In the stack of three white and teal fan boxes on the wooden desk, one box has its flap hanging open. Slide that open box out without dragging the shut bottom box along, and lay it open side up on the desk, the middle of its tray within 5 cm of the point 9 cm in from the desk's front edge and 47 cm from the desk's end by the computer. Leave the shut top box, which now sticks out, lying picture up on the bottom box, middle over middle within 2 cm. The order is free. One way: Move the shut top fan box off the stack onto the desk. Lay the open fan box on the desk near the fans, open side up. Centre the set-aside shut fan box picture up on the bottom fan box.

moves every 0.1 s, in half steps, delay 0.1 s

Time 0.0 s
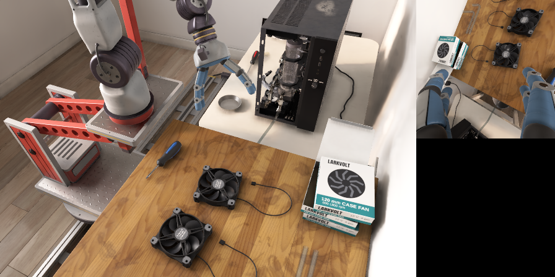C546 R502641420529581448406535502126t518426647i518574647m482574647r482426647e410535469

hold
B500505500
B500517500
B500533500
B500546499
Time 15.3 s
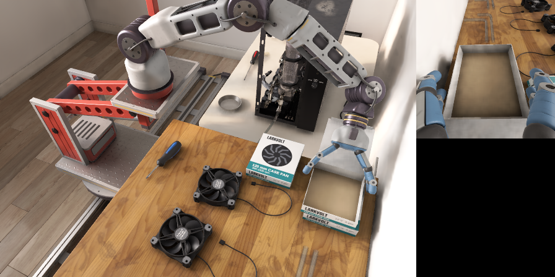C546 R576684379468564430409500542126t518417641i518583642m482583641r482417641e522597457

Rt500503501i500496502m500497501r500502501
Rt500506503i500492504m500494503r500505503
Rt500509505m500491505r500508505
Rt500510504i500494503m500490504r500511504
Ri500495502m500500501r500505503
Rt500499500i500496501m500503498r500499499
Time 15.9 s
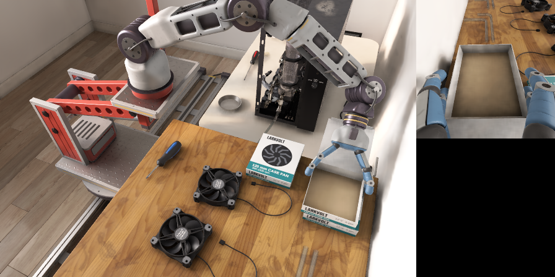C546 R576684379468564430409500542126t518427646i518576646m482577645r482424645e522597457

Rt500497500i500496501m500503499
Rt500499500
Rt500502501
Rt500503502i500493502m500493503r500506503
Rt500507503i500487503m500486505r500513505
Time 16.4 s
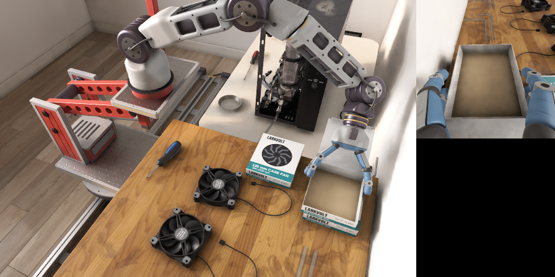C546 R576684379468564430409500542124t518428647i518568648m482578644r482423645e522597457

Rt500502499i500501499m500499500r500498499
Rt500501501i500499501m500496502r500502501
Rt500504501i500495502m500490504r500508503
Rt500508503i500486504m500484506r500515505
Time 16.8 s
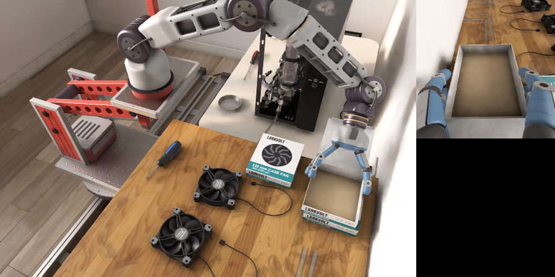C546 R576684379468564430409500542118t518431648i518565649m482576645r482424645e522597457

Rt500508502
Ri500492501
Rt500501500i500498500m500487504r500511504
Rt500491496i500517495m500496501r500504501
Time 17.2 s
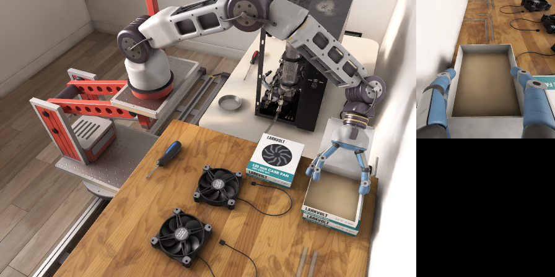C546 R576684379468564431409500542098t518439650i518553651m482575646r482426645e522597457

R493496494m500495501
R483494485m500494502r500505502
R468494473m500493502r500506503
R459496462r500507503
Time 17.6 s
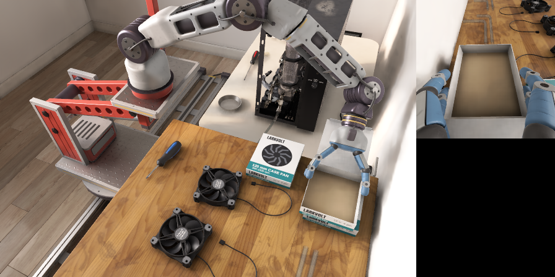C546 R573683376468564430409500542124t518430646i518570647m482575645r482425645e520595455

R451496458m500492503r500508503
R448498455m500492503r500509503
R448498455m500491503r500510503
R451498458m500490504r500510504
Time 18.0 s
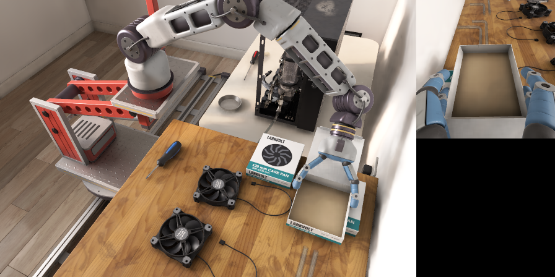C546 R561683365468564430409500542125t518429646i518570647m482575645r482426645e514590450

R461500469m500489504r500510504
R471500476m500488504r500511504
R485500488m500488504r500512504
Rm500487504
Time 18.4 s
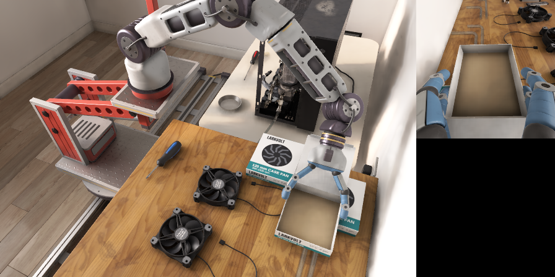C546 R556683361468564430409500542125t518429646i518570647m482574645r482426646e511588447

Rr500513504
Rm500486505r500513504
R498500499m500486505r500514504
R484500500m500485505
R463498498m500484505r500514504
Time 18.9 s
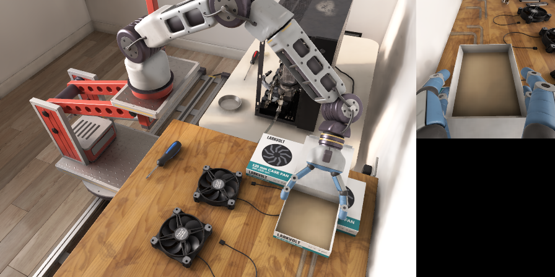C546 R554683361468564430409500542125t518429646i518570647m482574646r482427646e510587447

R442496499m500484505r500515504
R424494498m500483505r500515505
R410492496
R400488495m500482505r500516505
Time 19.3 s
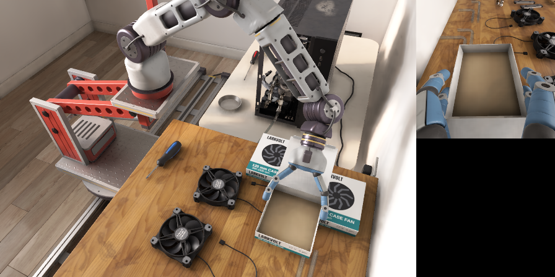C546 R536681360468564430409500541125t518429646i518570647m482574646r482426646e502578446

R395486496500500500500m500482505
R395486498r500517505
R395490498m500481505r500518505
R395492496
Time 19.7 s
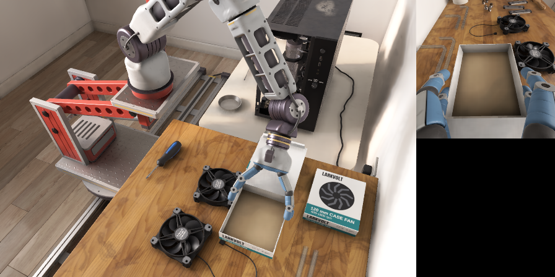C546 R514679359469564430409500541125t518429646i518570647m482573646r482427646e490568445

R393496496m500480505r500519505
R393500496
R395500496r500520505
R395500496m500480505
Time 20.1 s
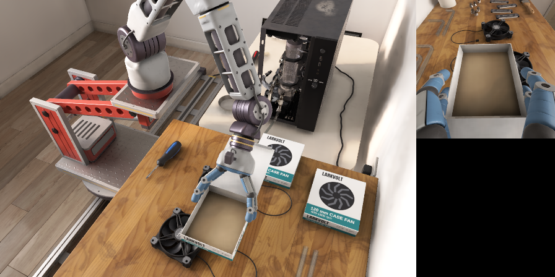C546 R491678358469564430409500541125t518429646i518570647m482573646r482427646e478561444

R395500498m500479505
R395500498500502500500r500520505
R393498496m500479506r500521506
R393500496m500478506
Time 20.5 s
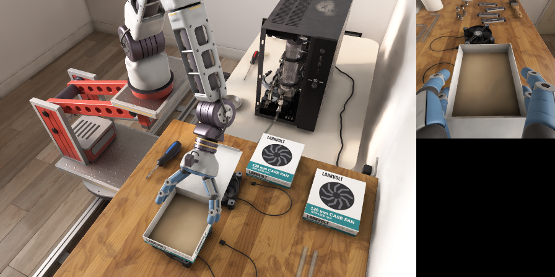C546 R471678357469564430409501542125t518429646i518570647m482573646r482427646e466557442

R395500496r500522506
R395500496
R393500496
R395500498m500477506r500523506
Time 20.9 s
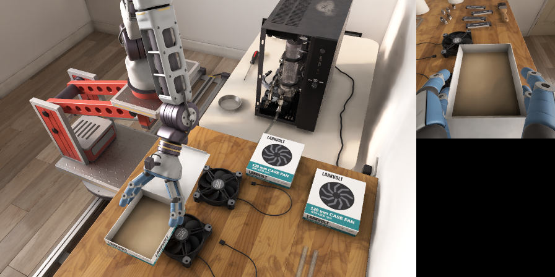C546 R448679356468564430409501542125t518429646i518570647m482573646r482427646e453554440

R397506499
R405516497m500476506r500524506
R437540497
R471558498r500525506
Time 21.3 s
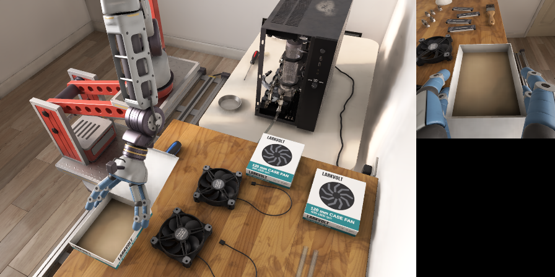C546 R428685355469564430409500542125t518429646i518570647m482573646r482427646e443556436

R494556500499502502500
R500540500m500475505
R502522501r500526506
hold
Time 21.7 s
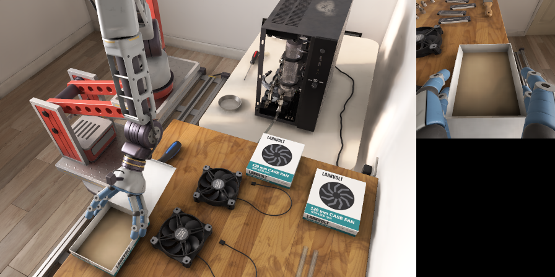C546 R428692355467564430409500542125t518429646i518570647m482572646r482427646e443562428

hold
R500502500m500475506r500527506
Rt500498500i500502500m500476506r500526507
Rt500495499i500505499m500480507r500522507
Rt500492497i500508497m500485505r500517506
Rt500491496i500509496m500489504r500512504
Rm500490503r500510503
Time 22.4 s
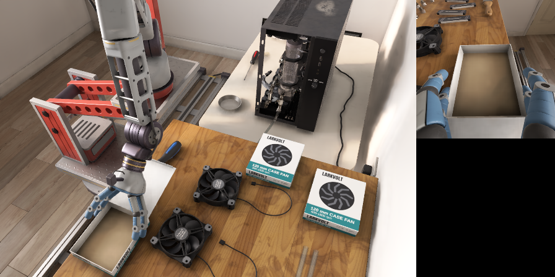C546 R428692355468564430409500542126t518422644i518578644m482574646r482427646e443562428

Rm500492503r500509503
Rm500493502r500507502
Ri500501499m500494502r500506502
Rm500496501r500504501
Rm500497501r500503501
Rm500498501r500502501
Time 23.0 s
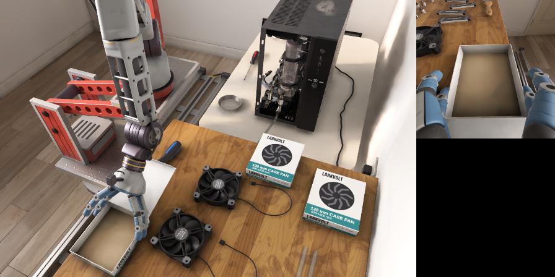C546 R428692355468564430409500542126t518418642i518582642m482577644r482423644e443562428

Rm500499500r500501500
Rm500501499r500499500
Rm500502499r500499499
Rm500503499r500498499
Rm500503499r500497499
R500496500m500503499r500497499
R500482500m500503499r500497499
R500462500m500503499r500498499
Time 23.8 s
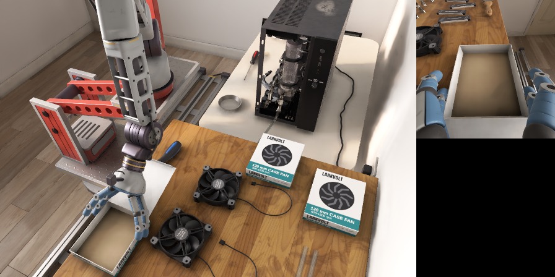C546 R428689355468564430409500542126t518418642i518582642m482581643r482420643e443561429

R502440501m500502499r500498499
R509422505
R527416514
R550422522
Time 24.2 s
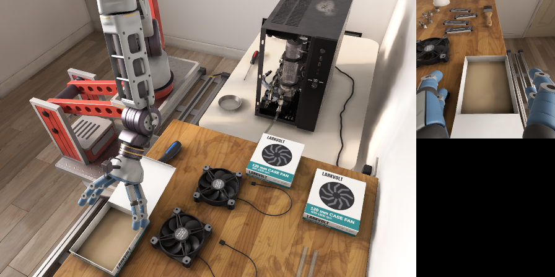C546 R431675356467564430409500542126t518418642i518582642m482582642r482419642e443551442

R574448533
R590474541502500499500
R597494545
R597502545
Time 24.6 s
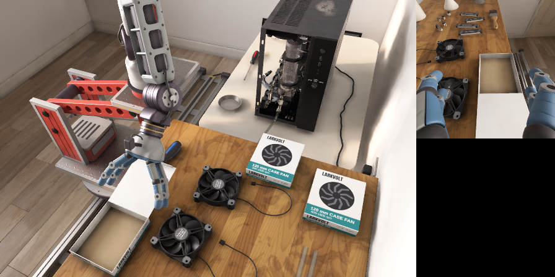C546 R449668365468565431409500542126t518418642i518582642m482582642r482418642e451546453

R597508545
R597506545
R597506545
R597506545
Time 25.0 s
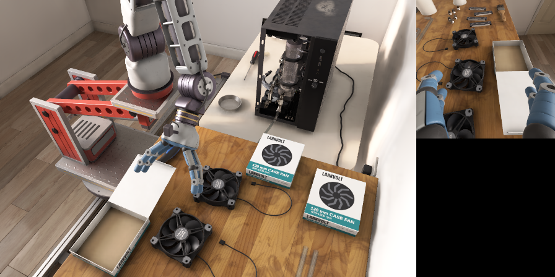C546 R469669375468565431409500542126t518418642i518582642m482582642r482418642e462547457

R597506545
R597506545
R597506545502500499500
R597506545
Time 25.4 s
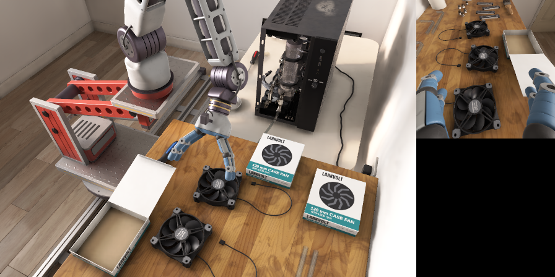C546 R493670387468565431410500543126t518418642i518582642m482582642r482418642e474549462

R597506545
R597506545
R597504545
R597506545
